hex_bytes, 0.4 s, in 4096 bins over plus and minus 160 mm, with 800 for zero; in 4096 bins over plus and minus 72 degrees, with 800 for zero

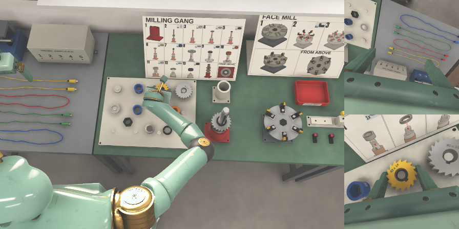R -65 1279 581, 13 78 61, 98 1 -22, 61. L -531 886 444, 0 100 0, -100 0 -5, 110. Base. Camera 1301, -1 94 34, 100 1 0

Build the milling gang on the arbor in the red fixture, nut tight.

98B87F5A27DD7FB829896800800800800800800000800800800
